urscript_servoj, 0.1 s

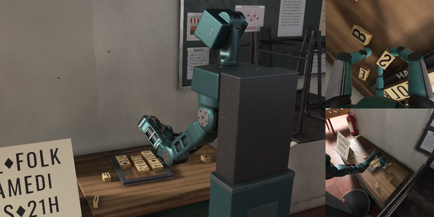R joints -3 41 69 -61 -96 -109, 606 -117 45, 5 -35 -93, -12 93 -36, 52, tips 0 -32 152, 31 18 152, -31 18 153. Torso joints 541. Base. Camera -847 669 765, 86 -43 -28, -45 -89 1
servoj([-0.0607, 0.7079, 1.2112, -1.0696, -1.6777, -1.9077])
rq_move(166)
set_thumb([0.000, -0.032, 0.152])
set_index([0.031, 0.018, 0.152])
set_middle([-0.031, 0.018, 0.153])
set_torso([0.541])
set_base([0.000, 0.000, 0.0000])

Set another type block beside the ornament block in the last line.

servoj([-0.0652, 0.7260, 1.2551, -1.0778, -1.7083, -1.9656])
rq_move(194)
set_thumb([0.000, -0.029, 0.151])
set_index([0.025, 0.014, 0.151])
set_middle([-0.025, 0.014, 0.151])
set_base([0.000, 0.000, 0.0003])
